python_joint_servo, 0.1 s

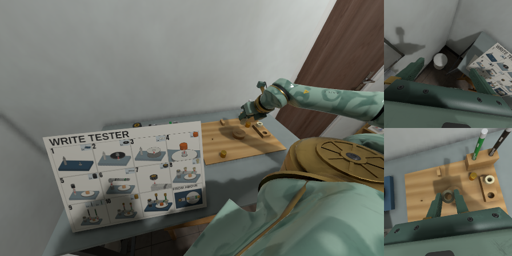R joints 88 121 -89 128 -132 65 27, 315 -575 147, 50 -27 -82, -49 -87 -1, 29. L joints 67 119 -17 130 -87 87 0, 320 391 409, 68 -9 -73, -8 -100 5, 110. Torso joints 355. Base. Head -43 41. Camera 122 -57 500, 56 -52 -65, -68 -73 0
right.servo_j([1.529, 2.111, -1.545, 2.232, -2.297, 1.143, 0.475])
right.gripper.move(0.029)
left.servo_j([1.165, 2.081, -0.290, 2.270, -1.512, 1.512, 0.005])
left.gripper.move(0.110)
torso.move(0.355)
base.move(0.000, 0.000, 0.000)
head.move(-0.746, 0.709)

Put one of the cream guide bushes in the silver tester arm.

right.servo_j([1.504, 1.986, -1.487, 2.286, -2.351, 1.218, 0.538])
right.gripper.move(0.000)
left.servo_j([1.166, 2.081, -0.291, 2.269, -1.511, 1.512, 0.004])
